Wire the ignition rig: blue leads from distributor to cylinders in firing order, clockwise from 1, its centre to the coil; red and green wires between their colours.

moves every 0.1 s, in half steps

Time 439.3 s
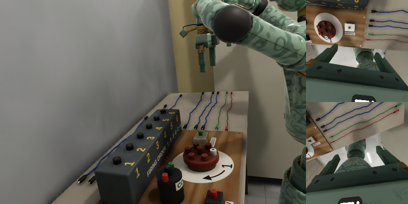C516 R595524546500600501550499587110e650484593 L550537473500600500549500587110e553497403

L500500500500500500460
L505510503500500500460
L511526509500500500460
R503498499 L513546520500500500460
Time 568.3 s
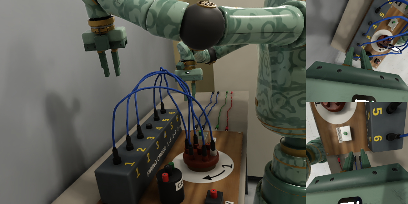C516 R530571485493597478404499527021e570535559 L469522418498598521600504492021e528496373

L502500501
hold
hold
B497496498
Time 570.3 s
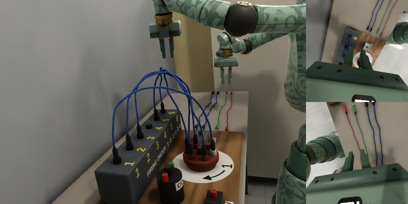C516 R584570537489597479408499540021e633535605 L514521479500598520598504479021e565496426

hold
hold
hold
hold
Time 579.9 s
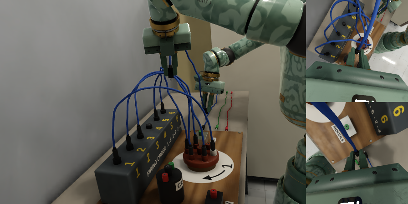C516 R546583482477597493420486558013e590539553 L511524407502588547600502493013e571503352

hold
hold
hold
hold
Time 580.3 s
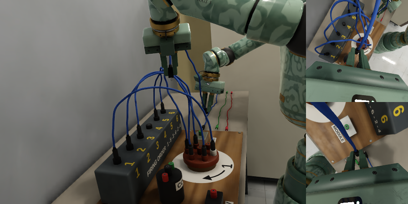C516 R546583482477597493420486558013e590539553 L511524407502588547600502493013e571503352

R496498481496502502500 L499514494503500499500
R491498459490504505500 L498530489506500499500
R482498436485506509500 L493548481508500498500
R477498418480508513500 L490560475510498499500
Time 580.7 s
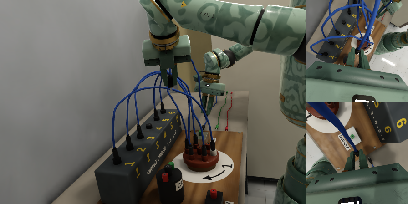C516 R543583472473595485423487562013e589541548 L510532404503586551600501493013e572507350

R474496404476508515500 L488572471513498499500
R472494396474510519500 L486580467516498498500
R470494392472510518500 L484582466516498498500
R470492392470510517500 L482582465514498500500
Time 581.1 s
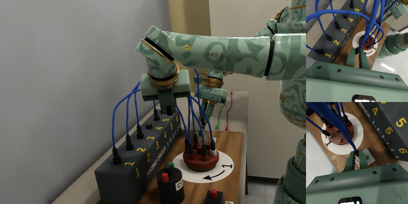C516 R538582452462588472428491569013e588546534 L507548398503580560600500494013e575515348

R468492394471510519500 L481582464514498500500
R470492399471510519500 L481580464514498500500
R473492413476508515500 L483570468511498498500
R478492431481508511500 L486556474508500498500
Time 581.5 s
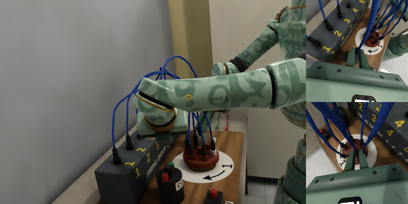C516 R531581431450576459434497575013e589549520 L503565390504573568600500495013e573523352

R485494453485506509500 L489538481506500499500
R492496471491502506500 L493522488
R496498488 L498510496
L500502500500500500500
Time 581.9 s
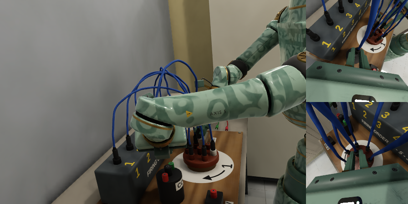C516 R529580423445571455436500577013e590550514 L501571387504571570600499495013e571525356

R500498500
hold
hold
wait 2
R502506501 L502506501499500502500
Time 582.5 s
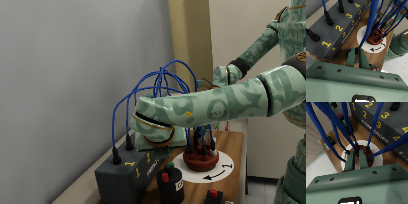C516 R529580423445571455436500577013e590550514 L501571387504571571600499495013e571525356

R502514501 L502514501
R502518501 L502518501
R502520501 L502518501
R503516499 L502516501
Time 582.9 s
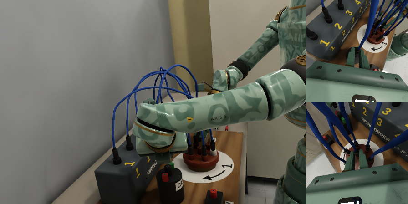C516 R529584423445571455436500577013e591551514 L501575387504571570600500495013e571527357

R503512499 L500514500
R502510501 L500512500
R500512500 L502512501
R500514500 L502512501
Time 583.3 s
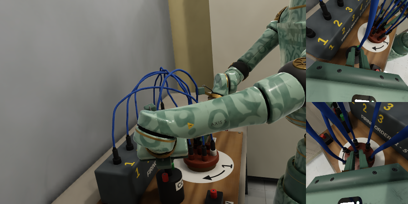C516 R529587423445571455436500577013e592552514 L501578387504571570600500495013e570528358

R502516501 L500516500
R502522501 L500522500498500499500
R500528500 L500530500
R500534500 L500534500
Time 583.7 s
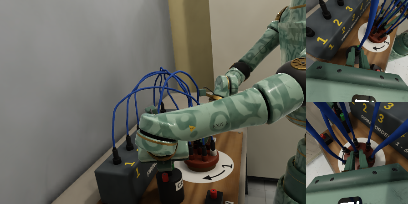C516 R529588423444569454436499577013e593553514 L501579387503570571600500496013e569529359

R500540500502500494500 L502538501
R500540500 L502538501
L502532501
hold
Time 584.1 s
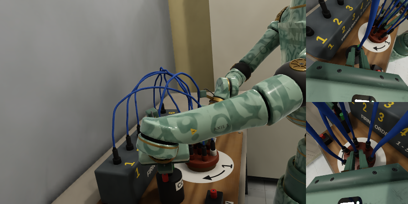C516 R529589423443568453436500577013e593554514 L501580387502570572600501496013e569529360

hold
R500522500e494494498 L502522501
R500512500 L502512501
R500504500 L502504501
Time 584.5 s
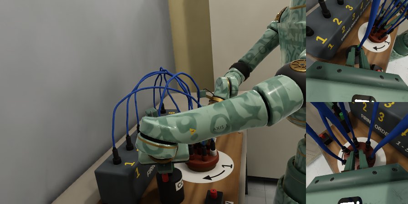C516 R529589423444569454436500577013e592553514 L501580387503570571600500496013e570529359

R500498500 L502496501
R502496501
hold
hold
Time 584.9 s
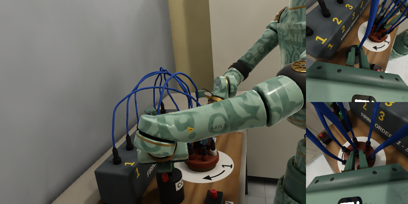C516 R529589423446571455436500577013e592552514 L501580387504571570600499495013e570529358

hold
hold
hold
hold
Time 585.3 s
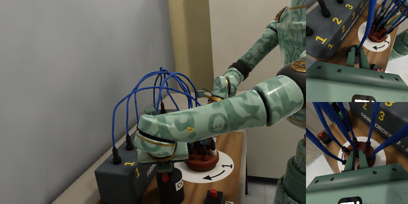C516 R529589423446571455436500577013e592552514 L501580387504571570600499495013e570529358

R502498501500500500510 L502498501500500500510
R503498502500500500508 L501498498500500500508
R508492505 L502492494
R512488510 L500486486
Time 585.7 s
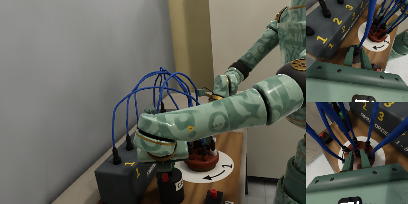C516 R530587424446571455436500577021e592552515 L501579386504571570600499495021e570529359

R521476516 L500474474
R529466526 L502464468499500502500
R529460540508498495500 L510450470492500502500
R526462560515494491500 L519440479482502502500
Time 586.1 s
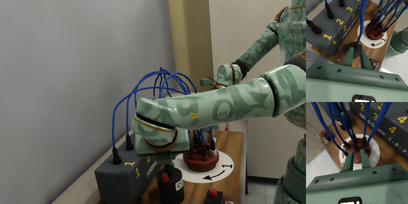C516 R535581430447572456436499577021e592553521 L502572380503573568600500495021e571525355

R521470582520492487500 L534434491475502503500
R516480601523492486500 L548432507472502503500
R513486609524490485500e487468572 L555434519472504503500
R510492614524490485500 L556436527473504504500
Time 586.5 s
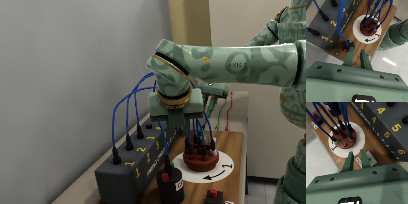C516 R539576453458584467430493571021e590548535 L512556382502587549600502493021e581517343

R507496614525490483500 L557442534472504503500
R504498612525490483500 L558448540472504503500
R501500601524492485500 L553454544472502503500
R500500588523492486500 L544464543475502503500
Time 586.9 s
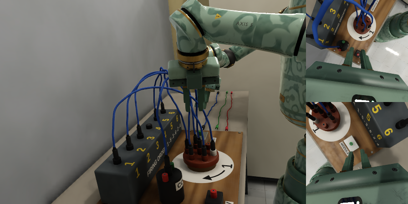C516 R539576476470593480424489564021e589541549 L524545390499596528600504491021e585510339

R499502564519494489500 L531476537480504501500
R498502539513496491500 L520486527486502500500
R499500521508498495500 L510494514
hold
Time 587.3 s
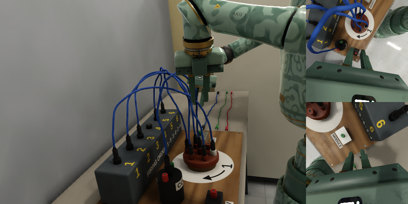C516 R539576483475596487422488561021e589537553 L528542395499598520599504490021e583509341

hold
hold
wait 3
L501500503
hold
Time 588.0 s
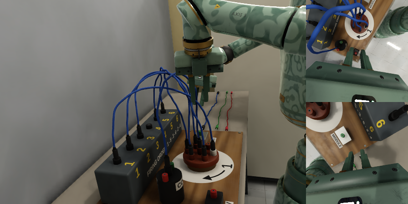C516 R539576484475596487422487561021e589537553 L528542395499598520599503490021e583509341

hold
hold
B499498498
B495491494
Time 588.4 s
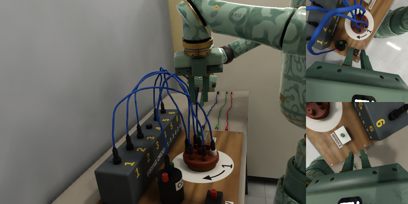C516 R539576484475596488422487561021e589537554 L527543395499598520599503489021e582509342

B489481487
B484471481
B480464476
B478460474
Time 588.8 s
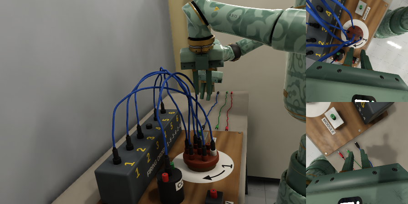C516 R551576503474596489426487566021e603536567 L534543416500598520599503483021e585509356

B477459472
B477460473
B479463475
B483469479
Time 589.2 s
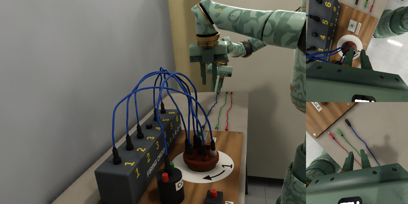C516 R568576526473596491432487572021e625537586 L545542440502598520597503475021e590509377

B488477484
B493486491
hold
hold
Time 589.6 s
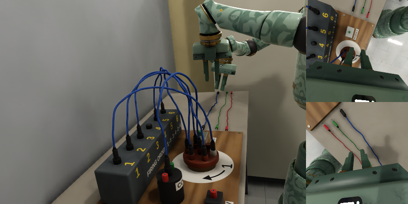C516 R573576532473596492433487573021e634537593 L547542447502598520596503473021e592509385

hold
hold
hold
R499502516504498498509 L499508513496500502509
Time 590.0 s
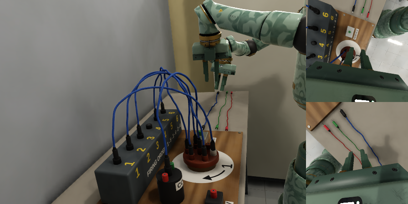C516 R573576533473596492433487573021e634537593 L547543447502598520596503473021e592509384

R497504531507496493500 L494522527491500503500
R495508552512494489500 L492534542485502505500
R495512566516494486500 L490542556480502506500
R497514579518492483500 L491552566477502506500
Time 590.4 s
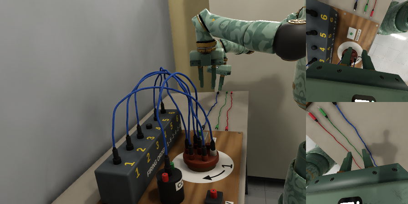C516 R572578543480598499429486569030e634534595 L545550456499600509596503472030e585512393

R497514589522490481500 L490556570476502508500
R501516594525490480500 L491558573473502509500
R506518594525490480500 L493560574472502510500
R509520596524490477500 L497560572472502510500
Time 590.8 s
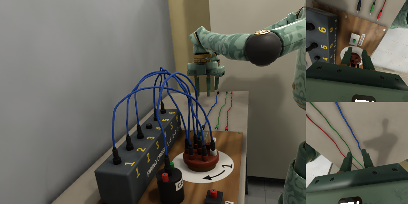C516 R572583566497598518421487560030e634530598 L543565473492599486595503469030e576516412

R513520599526490479500 L498560570472502510500
R518520597525488480500 L499558568470502509500
R523522598525488480500e509508508 L504558567470502509500
R527524598526490479500 L508556565472504510500
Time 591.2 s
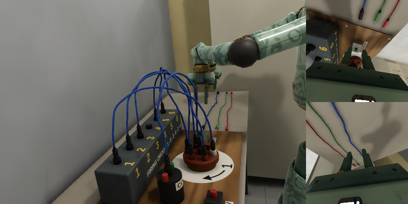C516 R576588587510593536414490551030e636530600 L543578488486592464594502467030e571521436

R530526598526490479500 L509556563472504510500
R535526594526488479500 L511556560472502510500
R537526593525488480500 L514554556472502510500
R540526590524490482500 L516552553473502509500
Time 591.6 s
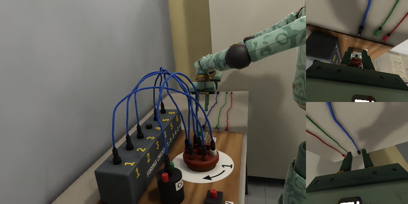C516 R582593606519583552410494542030e639532602 L544588500479582447594502465030e576527462

R542526582521492482500 L517548547477502506500
R539522568517492485500 L517538537481502507500
R530516553514494490500 L515530529485502505500
R522510536510496495500 L511522519491502503500
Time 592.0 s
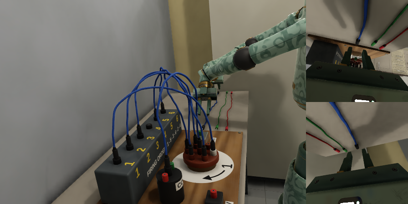C516 R590599623525573564407499537030e644535605 L548597509475571434593500464030e589533482

R515508521505498496500 L507514512496502502500
R506502509502498497500
R502500501 L501502498
R501498498502500501500 L501500498500500500500
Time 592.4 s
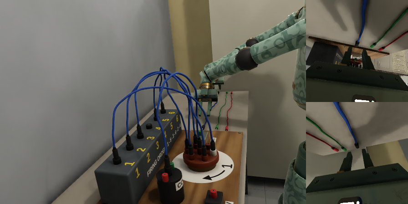C516 R592599625525571566406500535030e645535606 L548599510474570434593500464030e593534486

hold
hold
R504506512500500500496 L495506485500500500496
R510512525 L488514471
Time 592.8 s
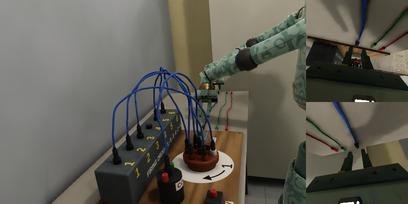C516 R592600627525571566407500536026e645536606 L547600508474570434593500464026e592534485

R515522536 L484524461
R517530537 L486530460
R512534529 L489534469
R506532516 L492532483
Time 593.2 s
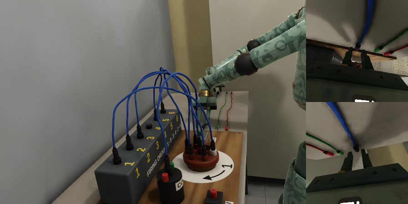C516 R595607634525571566407500536026e648538606 L545607501474570434593500464026e590538479

R503524507 L495524492
R502516501 L499516497
R501508498 L501508498
hold
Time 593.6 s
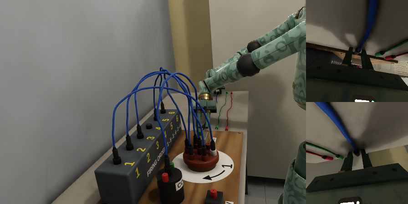C516 R595610634525570566406500535026e647539605 L544609500474570434593500464026e592539481

hold
R501502498497500501474 L500502500500500500474
hold
R500502500500500500500 L500500500
R500500500
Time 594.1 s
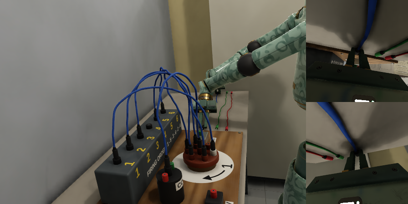C516 R595610634525571566406500535013e647539605 L544609500474570433593500464013e592539481

R499490497 L502490501
R498480496497500501500 L502480504
R495470492492500505500 L504472505507496500500
R493466486484500506500 L506468506514494500500
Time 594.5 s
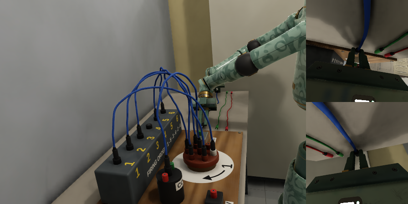C516 R595607634525572565406500535013e649538607 L545607501474570434593500464013e589538478

R487464480476500508500 L507468504524490499500
R478460471472500510500 L507468504531488501500
R470454466468500513500 L512466500533486500500
R466450461465500513500 L514466497534486498500
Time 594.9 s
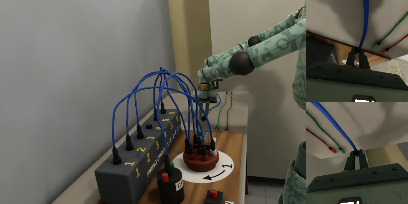C516 R590598628518586548406500535013e651532612 L546599502478584450596509473013e580533464

R459446457465500513500 L513466494534486498500
R457444453465500513500 L514464493533486500500
R453444451465500513500 L516464489533486500500
R453444448465500513500 L518464488534488498500
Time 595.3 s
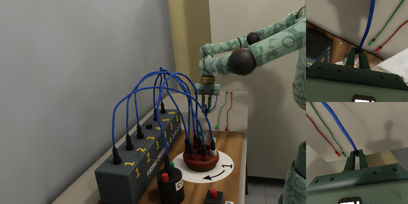C516 R580586618509597523406500535013e649527612 L550591501482594471598515486013e574530447

R454442446465500513500 L519464486534488498500
R455442445465500513500 L519466486533486500500
R458444444465500513500 L521466485533486500500
R459444442465500513500 L523466486534488498500
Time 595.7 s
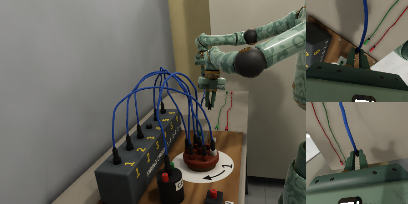C516 R570573605499600497406501535013e644523610 L554584498483598494599517500013e574528430

R463448443465498513500 L526468486534488498500
R468450443468498513500 L526468486533488500500
R477458452471500512500 L525472487531488501500
R482466458474500511500 L522476488526490500500
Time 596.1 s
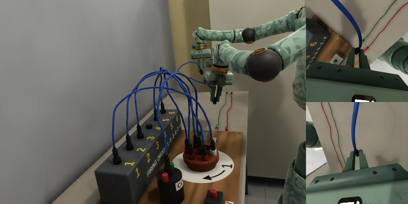C516 R563563593491596472406500534013e641521609 L559577495482597517598516513013e578529414

R490476467478500508500 L517482492519494500500
R495484478485500505500 L512488496514496500500
R498492489 L507494497
L503498499
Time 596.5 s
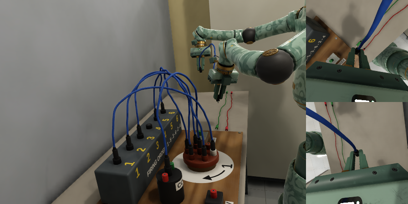C516 R561559588487591462406501534013e641521608 L562574494481594527597514518013e581529407

hold
hold
hold
hold
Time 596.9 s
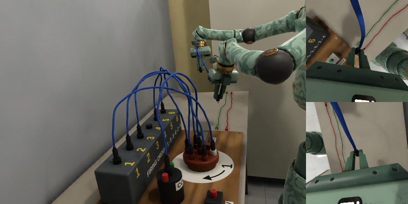C516 R561559588487591462406501534013e641521608 L562574494481594527597514518013e581529407

hold
hold
hold
hold
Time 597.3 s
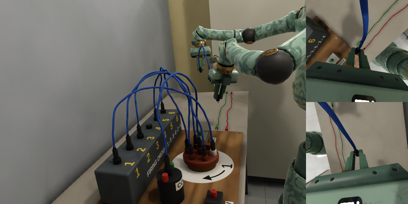C516 R561559588487591462406501534013e641521608 L562574494481594527597514518013e581529407

hold
B500500501
B502500505
B505499512
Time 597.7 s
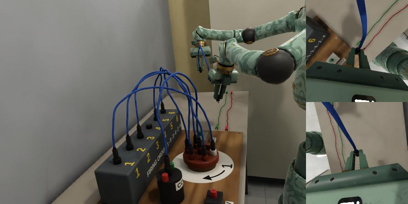C516 R561559587487591462406500533013e640521608 L562574493481594527597514519013e581529407

B508498520
B510497527
B513496533
B516496539
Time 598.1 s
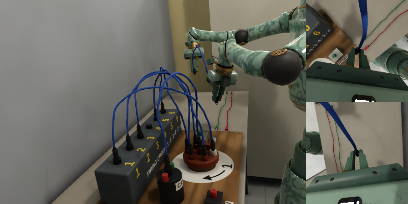C516 R550559580490591461403501526013e627521607 L558574486479594526595514527013e585529402

B518495546
B519495551
B521495555
B523495558
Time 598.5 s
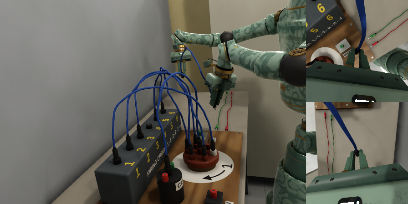C516 R533559566495591460401501513013e603521602 L554574474476594523591514539013e592529393

B524494561
B525494563
B525494565
B525494565
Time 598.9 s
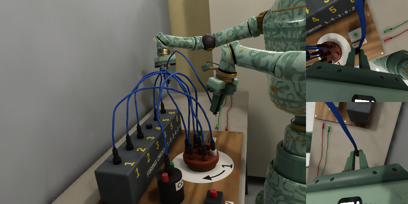C516 R510559539504591460400501491013e573521590 L549574453472594517581514557013e603529383

B525494563
B524494561
B523495559
L503498499 B522495556
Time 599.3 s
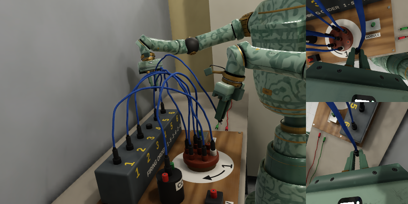C516 R494559511512591461404501473013e547521573 L550574434469594511568514572013e616529375

B520495551
B518495546
B516496541
B513497535
